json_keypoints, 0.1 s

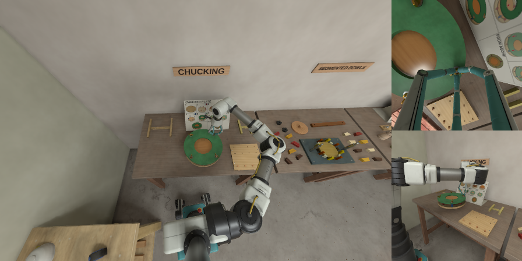R 585 -251 114, 0 0 -100, 41 -91 0, 8, tips 0 -10 198, 10 4 198, -9 6 198. Base. Head -10 58. Camera 89 -20 1008, 52 -9 -85, -17 -98 0
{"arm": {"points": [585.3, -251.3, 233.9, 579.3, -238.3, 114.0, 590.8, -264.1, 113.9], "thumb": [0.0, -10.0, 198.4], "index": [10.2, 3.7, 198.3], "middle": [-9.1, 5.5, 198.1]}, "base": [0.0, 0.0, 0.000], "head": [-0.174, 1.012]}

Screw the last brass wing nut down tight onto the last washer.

{"arm": {"points": [585.3, -252.0, 233.2, 586.5, -241.8, 113.3, 583.6, -261.6, 113.2], "thumb": [0.0, 0.5, 194.7], "index": [-4.3, -2.4, 193.0], "middle": [4.7, -2.9, 192.9]}, "base": [0.0, -0.2, 0.000], "head": [-0.173, 1.012]}
